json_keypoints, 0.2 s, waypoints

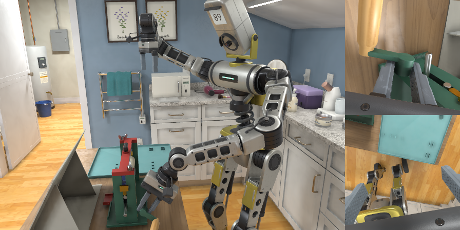R 380 -238 482, 0 0 -100, 0 -100 0, 110. L 632 200 85, 49 -24 -84, 65 -54 54, 23. Base. Camera 942 923 635, -48 -83 -28, -86 51 -2
{"right": {"points": [380.2, -238.2, 602.0, 380.2, -173.2, 482.0, 380.2, -303.2, 482.0]}, "left": {"points": [572.7, 229.2, 185.1, 645.7, 188.4, 96.4, 617.9, 211.9, 73.2]}, "base": [0.0, 0.0, 0.000]}

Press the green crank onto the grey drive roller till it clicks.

{"right": {"points": [380.0, -238.5, 602.0, 380.0, -173.4, 482.0, 380.0, -303.4, 481.9]}, "left": {"points": [597.3, 239.6, 170.4, 674.7, 200.8, 86.6, 662.2, 209.7, 73.4]}}
